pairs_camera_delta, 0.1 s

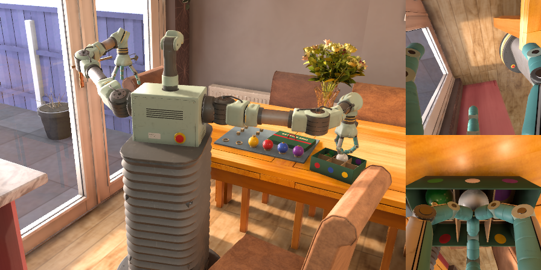R 622 82 1815, -1 93 38, 30 37 -88, 5, tips 0 -10 133, 10 5 132, -9 5 132. L -425 -291 2208, -1 93 38, 98 8 -17, 142, tips 0 82 147, 71 -41 147, -71 -41 147. Base. Camera 1619, 1 -92 -38

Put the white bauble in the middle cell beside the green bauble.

R: position x=+0 y=+21 z=+9 rotation rx=+0.2 ry=+0.1 rz=+0.0 grip=-5 thumb thumb_x=+0 thumb_y=+2 thumb_z=-1 index index_x=-4 index_y=-2 index_z=-3 middle middle_x=+3 middle_y=-1 middle_z=-2 | L: position x=+0 y=+0 z=+0 | base forward=+0 left=+0 turn_left=+0.0
